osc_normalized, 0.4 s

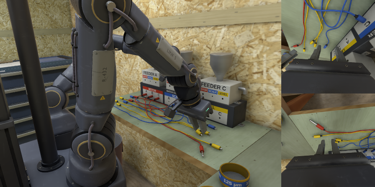R 405 -287 851, 43 1 -90, -1 100 0, 22. L 530 -150 875, 13 -39 -91, 95 32 0, 48. Base. Camera -126 -678 1180, 56 77 -30, 80 -60 -5

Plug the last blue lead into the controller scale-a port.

[-0.060, -0.136, -0.008, 0.000, 0.000, 0.000, 0.61, 0.033, -0.448, -0.170, -0.007, -0.005, -0.459, 0.13, 0.000, 0.000, 0.000]
